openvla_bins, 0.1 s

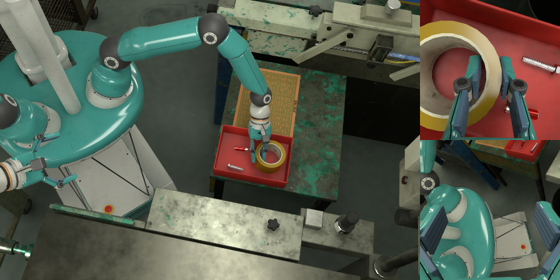R -349 38 1053, 61 -27 74, 37 93 3, 96. L 170 61 1524, 1 88 47, -100 4 -5, 21. Camera 2180, 2 -43 -90

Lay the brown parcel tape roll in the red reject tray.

128 128 128 128 128 128 255 128 130 132 128 128 128 0
